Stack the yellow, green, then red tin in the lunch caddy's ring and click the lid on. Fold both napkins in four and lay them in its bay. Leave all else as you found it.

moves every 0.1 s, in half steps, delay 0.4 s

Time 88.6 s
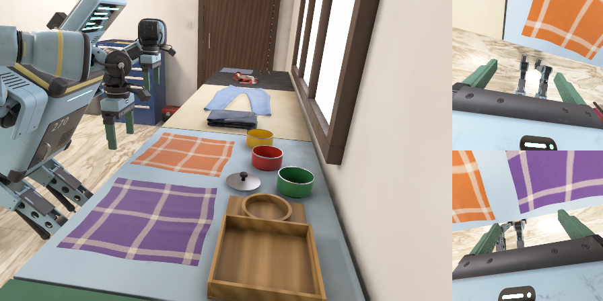C524 R429587455501600500490500400110e365521412 L426573561500600500490500401110e412537636

hold
B501499500
B503496499
B506492499
B510488499
B513485498
B516481497
B519478497
B521475497
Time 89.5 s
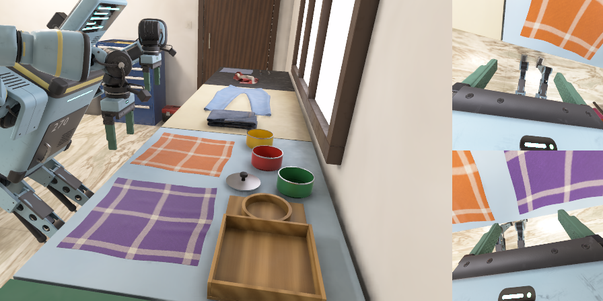C524 R430587453501600500490500401110e366521410 L427573560500600500490500401110e413537634

B524472496
B526469496
B527467496
B529465495
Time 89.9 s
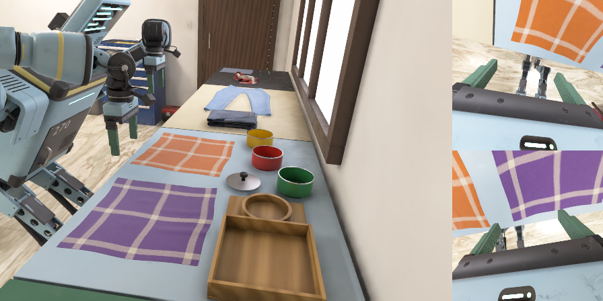C524 R435587443501600500489500401110e371521401 L434573550500600500489500401110e420537625

B530464495
B531463495
B532462495
B532462495
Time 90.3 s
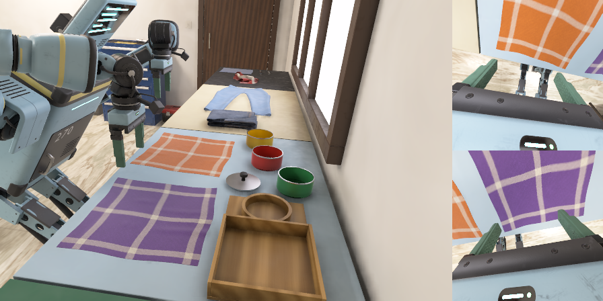C524 R444587428501600500488500401110e379521386 L444574535500600500488500401110e430537609

B532462495
B531462495
B530463495
B530465495
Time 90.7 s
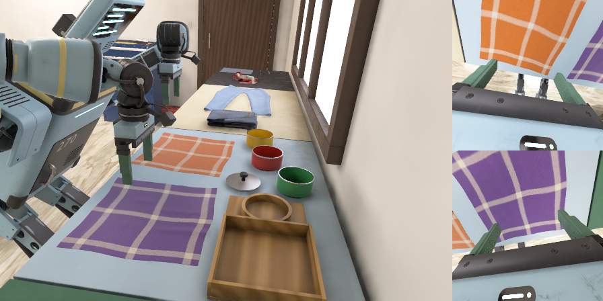C524 R454587408501600500487500401110e389521368 L456573515500600500486500401110e444537590

B529466495
B527468496
B524471496
B522473496
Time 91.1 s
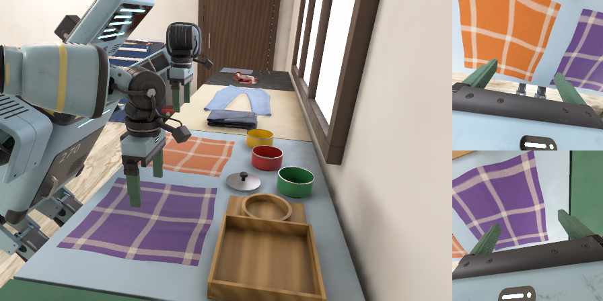C524 R464587388501600500485500401110e399521349 L467574495500600500485500401110e456537570

B520476497
B518479498
B515483498
B511487498
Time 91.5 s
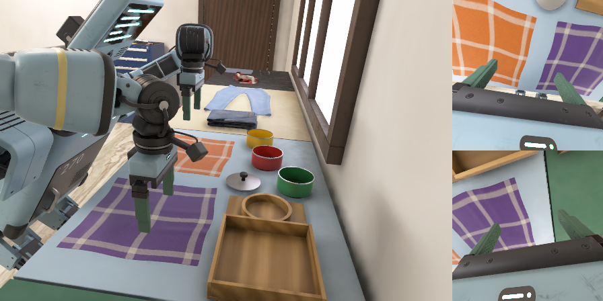C524 R473587371501600500484500401110e407521332 L478574477500600500483500401110e467537553

B508490498
B505494499
hold
hold
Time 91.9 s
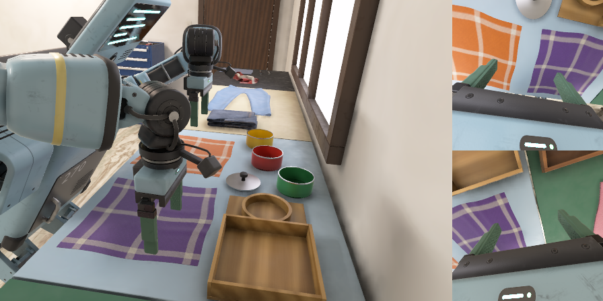C524 R479587359501600500483500401110e412521322 L484574466500600500483501402110e475537541

hold
hold
hold
hold
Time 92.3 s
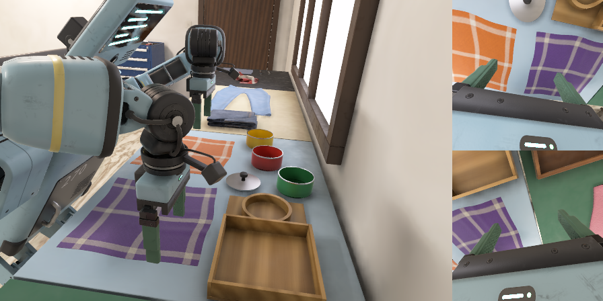C524 R480587356501600500483500402110e413521318 L486574462500600501482501402110e477537538

hold
R498498496500502500500
R497496488501504498500
R496494482500504497500
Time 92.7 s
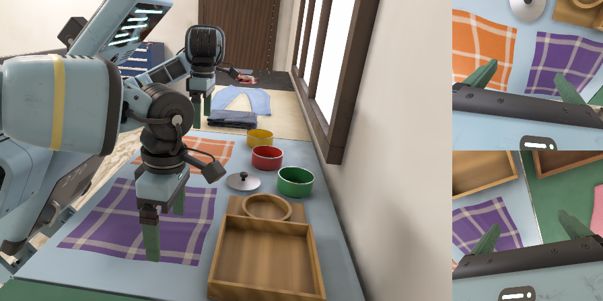C524 R480587356501600500483500402110e413521318 L486573463500600500482500402110e477537538

R494492478500506497500
R492490474500508497500e475500490
R490488467501510496500e470500489
R487488465499510494500e465504486
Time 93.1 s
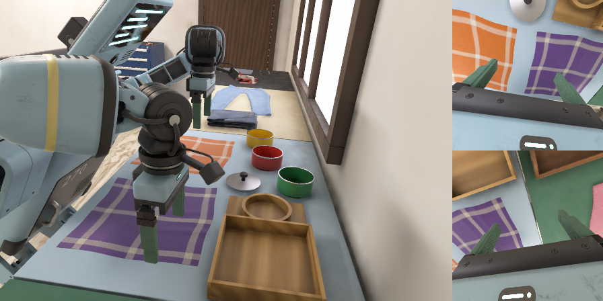C524 R480586354502600500481501402110e412522318 L486574463500600500482500402110e477537538

R485488461501512493500e462510483
R483488459502512494500e458512482
R482488458504512495500e458514482
R479490456505514494500e455520480
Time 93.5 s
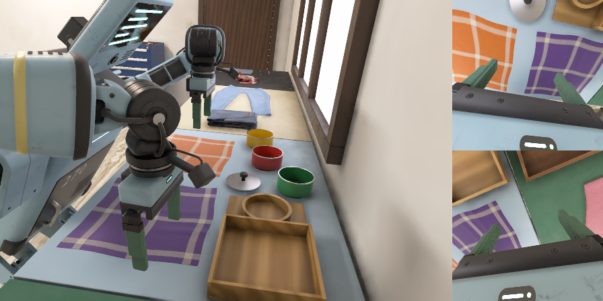C524 R478584348505600500475501403110e407522315 L486573463500600500482500402110e477536538

R477494454505514494500e452526478
R476496456505514494500e453530479
R475500460508514493500e453534479
R475502463508514493500e454540477
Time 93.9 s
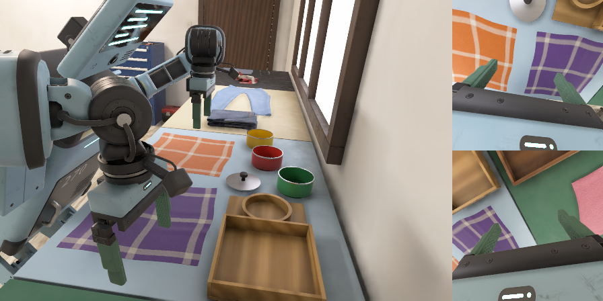C524 R474581339509600502466505406110e398525311 L486574463500600500482500402110e477537538

R476506466509512495500e459544478
R478512473512512494500e462548481
R480516480513512493500e466554481
R481518488514510495500e472558481
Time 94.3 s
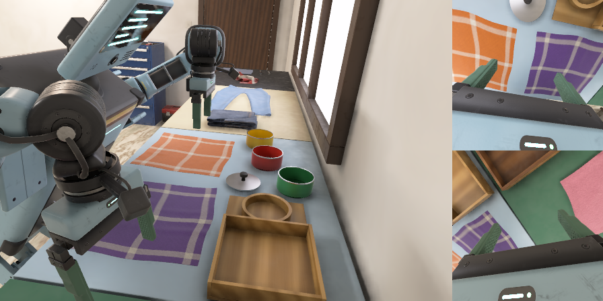C524 R468581329515599506456512411110e387532306 L486573463500600500482500402110e477537538

R485518496515508497500e481558482
R492520504518506496500e489560484
R496522512520504498500e495560486
R498522522518502499500e504560488
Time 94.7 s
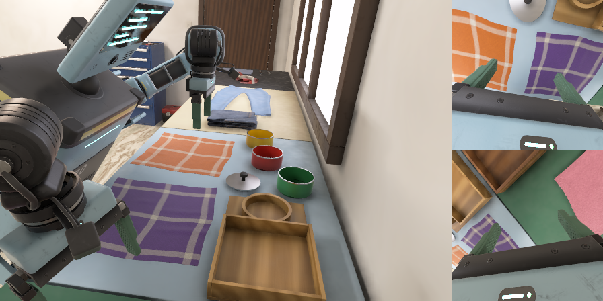C524 R464584324521597514449523417110e378543302 L486574463500600500482500402110e477537538

R502520530520502500500e513560490
R507516536520500500500e520556490
R510512543519496502500
R512510550516494502500e538552494
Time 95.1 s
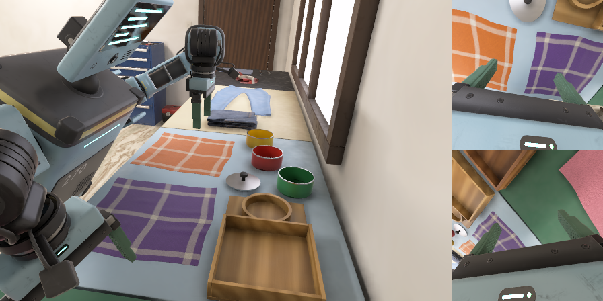C524 R462588325525593526447535423110e376556298 L486573463500600500482500402110e477536538

R515508555516492502500e544546496
R516502558513488503500e551536499
R515498562510486503500e553530501
R515494565508486503500e560522504
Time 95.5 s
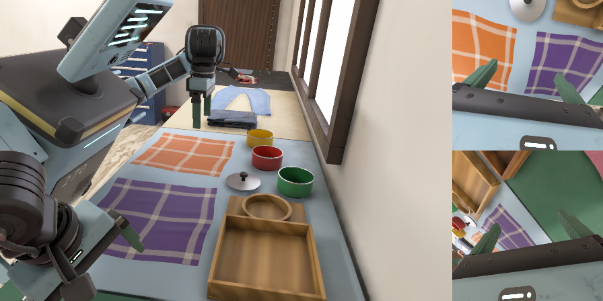C524 R464591334523589540447546428110e380569296 L486573463500600500482500402110e477537538

R512492565505484504500e564516506
R511490564500484503500e562506508
R508488565498484503500e561494509
R507486563496484502500e561490512
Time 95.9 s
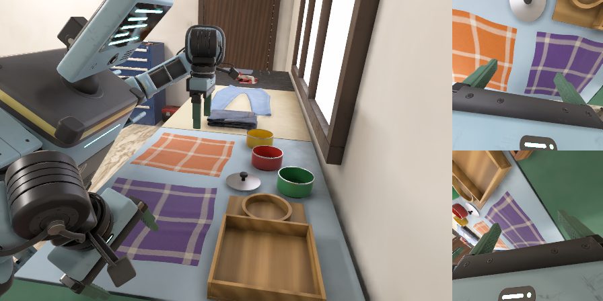C524 R467592347518585549453551428110e391578296 L486574463500600500482500402110e477536538

R503486561493484502500e562486515
R500486556490484503500e562480518
R498486552489484501500e558472520
R496486548486486502500e552466521
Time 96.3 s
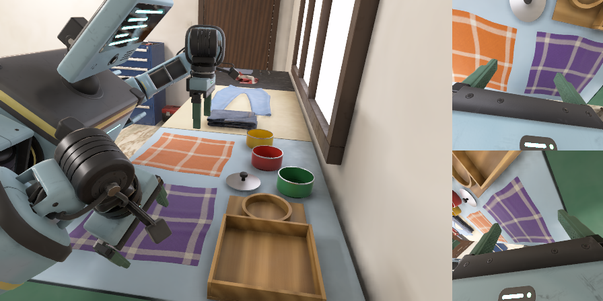C524 R469589361509586551461550423110e405579298 L486573463500600500482500402110e477537538

R496486545486488502500e547460521
R494488541484488501500e544456524
R493490535483488499500e540456523
R492490529481490498500e534456524 Le500502500
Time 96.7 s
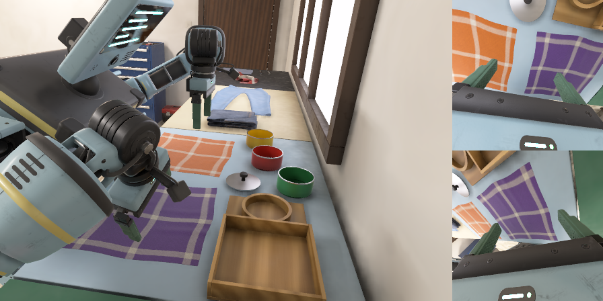C524 R469586373502590544469542415110e418575301 L486574463500600500482500402110e477537538

R492492524480494500500e530458523
R493492522483494499500e524454524
R494494518483494499500e518454522
R495494514483496499500e517460521
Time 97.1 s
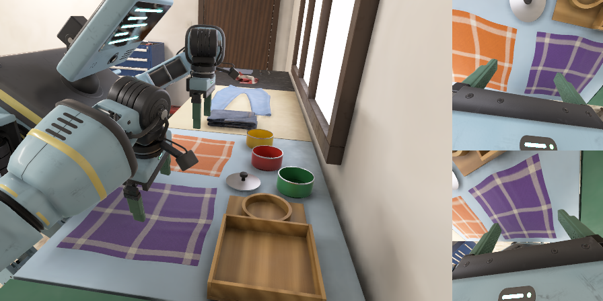C524 R468584382498595532477531408110e428565306 L486574463500600500482500402110e477536538

R494494511484498498500e514464521
R494496508484498498500e509466517
R495496506487498497500e508468519
R496496505487500497500e506472515
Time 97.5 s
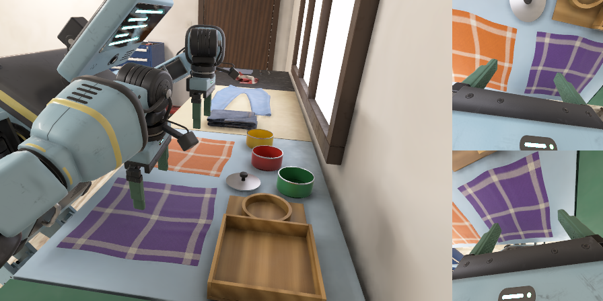C524 R467582386497598518481517403110e434555312 L486573463500600500482500402110e477537538

R498496503488500499500
R498496503491500498500e504482511
R499498502494500498500
R499498502496500499500
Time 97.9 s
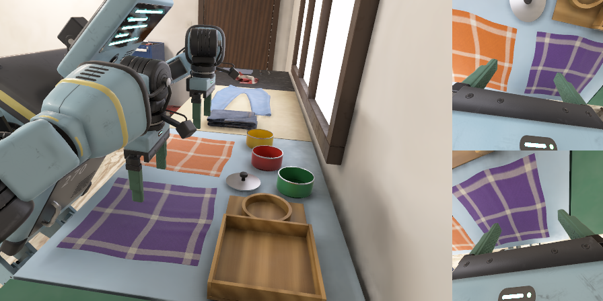C524 R465581388499600507483507402110e436548316 L486573463500600500482500402110e477537538

hold
R500500500
hold
hold
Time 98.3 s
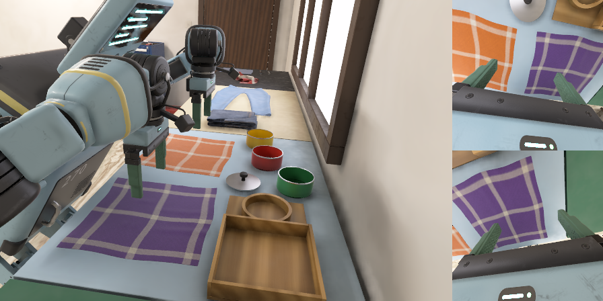C524 R465581389500600501483501402110e437544318 L486573463500600500482500402110e477537538

L515508529500496497494
L530518559501492496486
L541526580501488493500
L547528590501486493478
L547528592501486493500e462532569
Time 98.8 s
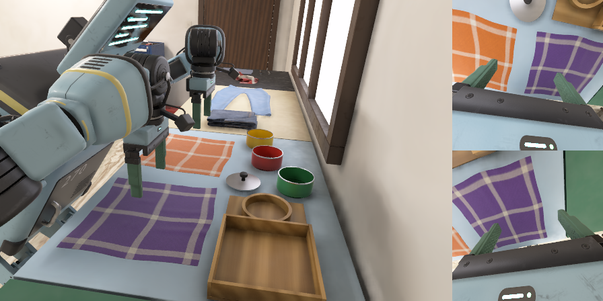C524 R465581389500600500482500402110e438543319 L486574463501600500482500402110e477537538

L547528592502486491473
L547528592502486491500
L549530594502486491492
L549528594500486490500
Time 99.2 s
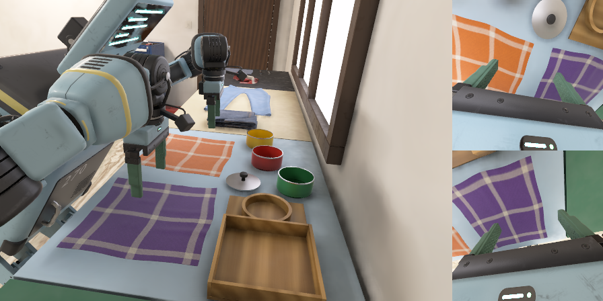C524 R465581389500600500482500402110e438544319 L496579481505600501492501400100e472544551

L547528592502486491492
L546528594502486491500e459524536
Re497494500 L547528592502488491492
L547526592502488491500
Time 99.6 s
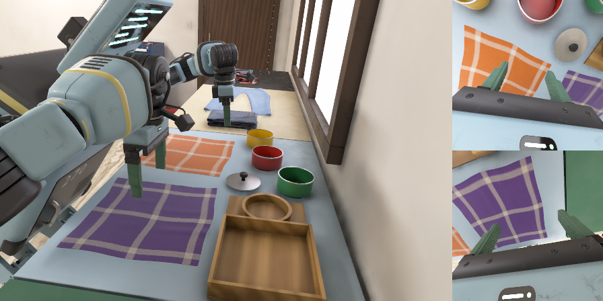C524 R465581389500600500482500402110e438543319 L506586502512599502502502400073e463552564

L547528592502486491492
L547530592500486490500
L547528592500486490492
L549528594502486491500
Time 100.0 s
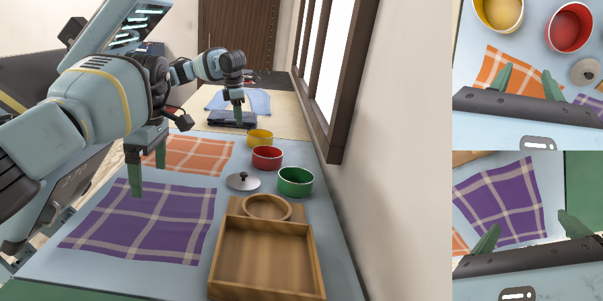C524 R465581389500600500482500402110e437543319 L516591520517598504511502401057e455558572

L548526591502486491495
L543524582502488491500
L534520567501490493500
L521510539
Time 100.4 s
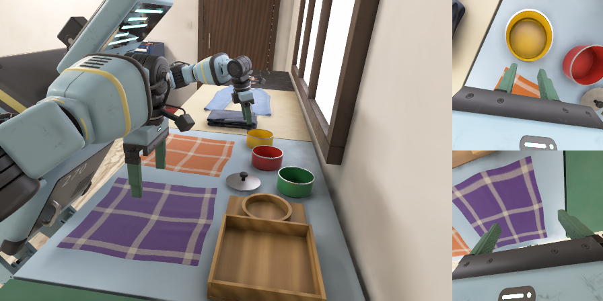C524 R465581389500600500482500402110e437543319 L528598543523597506523501403041e449563576

L509502512500498497500
hold
hold
L504516495500500500497
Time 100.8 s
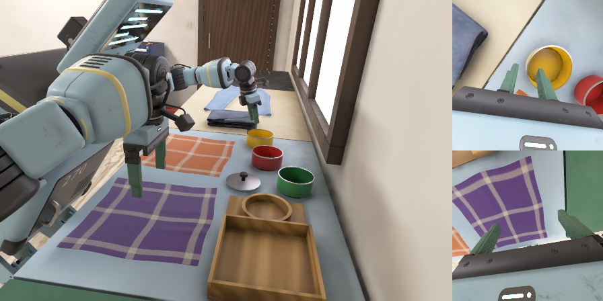C524 R465581389500600500482500402110e437543319 L536603559527596509531500405036e448566577

L508536493500500500494
L508546493
Re498500499 L505546496500500500497e500502500
L501542498
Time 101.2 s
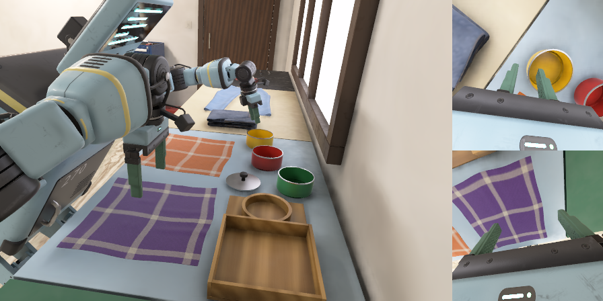C524 R465581389500600500482500402110e437543319 L537603560528595509531500405034e448566577

L501534498
L500522500
hold
hold
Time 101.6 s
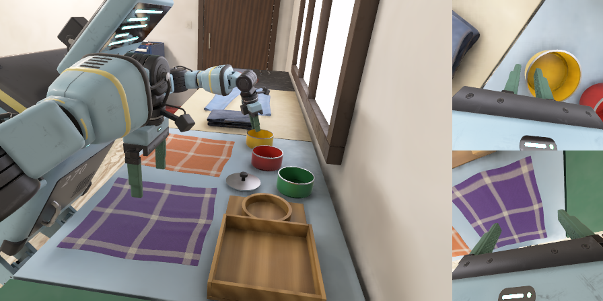C524 R465581389500600500483500402110e437543319 L538613558528596509531500405027e449567577

L500500500500500500474
hold
hold
hold
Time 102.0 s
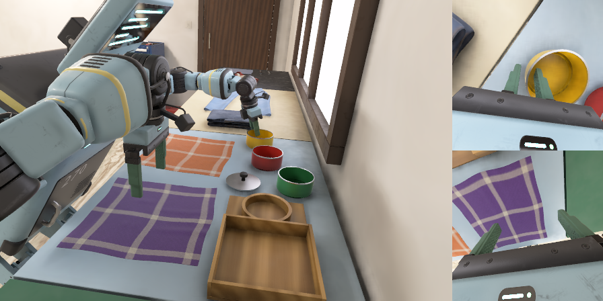C524 R465581389500600500482500402110e437543319 L538617558528596509531500405027e448568577

L500494500
L500470500500506500500
L500442497500512500500
L499422494500514500500
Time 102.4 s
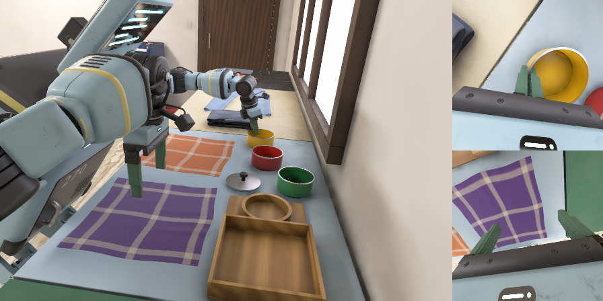C524 R465581389500600500482500402110e437543319 L538617558528596509531500405004e448568577

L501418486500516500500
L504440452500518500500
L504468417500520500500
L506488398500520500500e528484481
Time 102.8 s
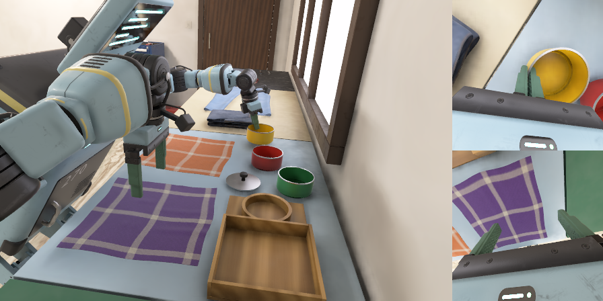C524 R465581389500600500482500402110e437543319 L538609558528596507525500403004e449567577

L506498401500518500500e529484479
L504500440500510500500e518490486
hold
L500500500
